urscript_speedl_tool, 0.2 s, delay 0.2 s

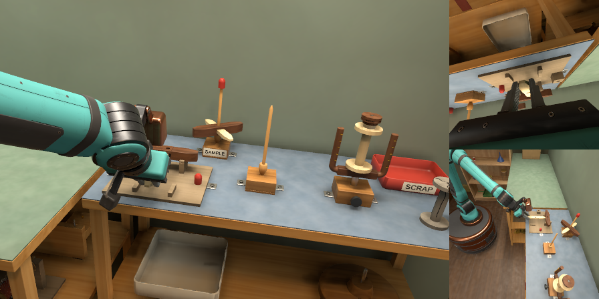R -126 396 663, 9 73 67, -99 0 13, 21. Camera 453, 3 43 90, 100 -8 0

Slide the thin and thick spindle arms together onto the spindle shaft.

speedl(in_tool([-0.052, 0.002, 0.047, 0.00, 0.00, 0.00]), a=5)
rq_move(255)
